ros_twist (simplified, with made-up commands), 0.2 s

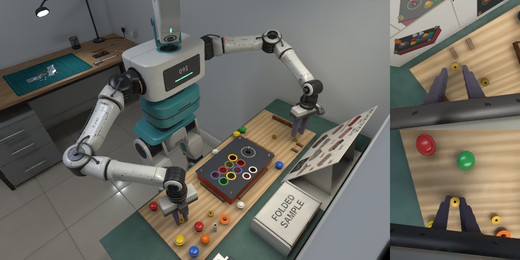R 445 -332 829, 0 0 -100, 28 96 0, 22. L 553 359 867, 0 0 -100, -37 -93 0, 36. Base. Camera 813 -588 1681, -54 51 -67, 72 70 -4

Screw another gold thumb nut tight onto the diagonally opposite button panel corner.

right_twist: {linear: {x: 0.000, y: 0.007, z: 0.070}, angular: {x: 0.00, y: 0.01, z: 0.04}}
right_gripper: {position: 0.000}
left_twist: {linear: {x: -0.003, y: -0.002, z: -0.055}, angular: {x: 0.00, y: 0.00, z: 0.00}}
left_gripper: {position: 0.036}
cmd_vel: {linear: {x: 0.000, y: 0.000}, angular: {z: 0.00}}
